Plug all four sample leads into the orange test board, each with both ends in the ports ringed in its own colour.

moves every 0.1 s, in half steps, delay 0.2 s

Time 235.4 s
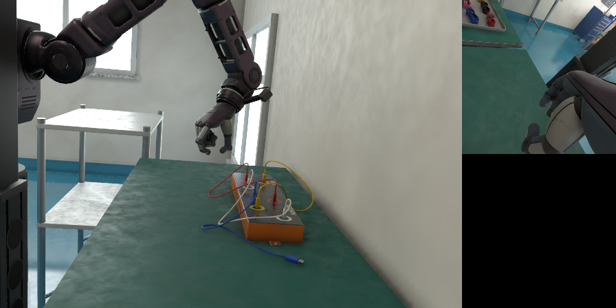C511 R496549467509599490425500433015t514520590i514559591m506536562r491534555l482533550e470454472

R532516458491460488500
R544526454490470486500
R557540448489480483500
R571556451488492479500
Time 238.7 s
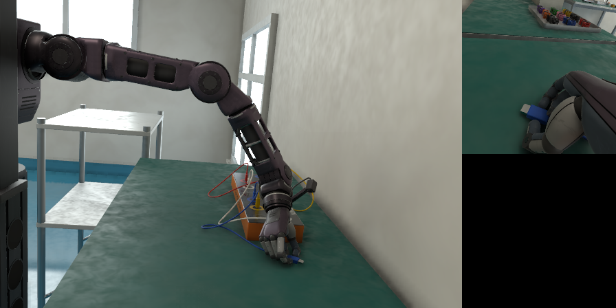C511 R541597447544587476451501413009t515524590i515554591m506536562r491534555l482533550e489510479

Ri500496500
Ri500496501
R499500502i500496501
Ri501495500
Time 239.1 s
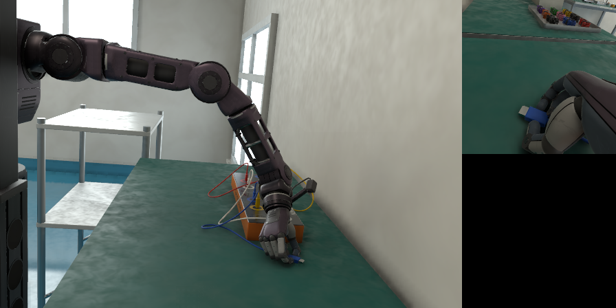C511 R541597447544587476451501413009t515522590i515550591m506536562r491534555l482533550e489510479

Rt500505499i501495497
Rt501517493i503486490m500500498r500500498l501500499
Rt503526486i505479482m500500497l501500498
Rt503528483i506476478r500500497
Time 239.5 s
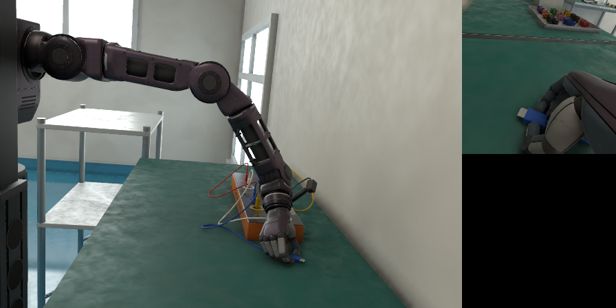C511 R541597447544587476451501413007t515522590i516547592m506536562r491534555l482533550e489510479

Rt504529481i507474476m500500497l501500498
Ri507473475m500500497r500500498l501500498
Rt503528480r500500498
Rm500500497r500500498l500500498
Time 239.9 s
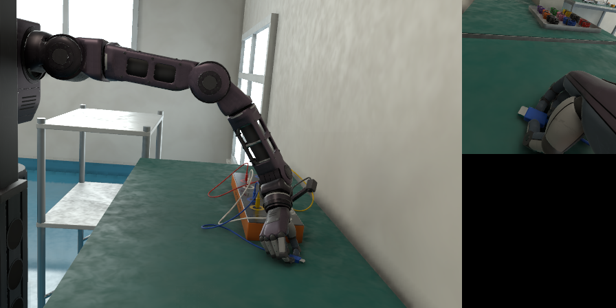C511 R541597447544586476451501413005t515525591i515549592m506536559r491534552l483533547e489510479

R496498499
R487480493m500500497r500500498l500500498
R476458489500502500500
R459448483498514499500t502523484i507474478m500501498r500501498l500501498
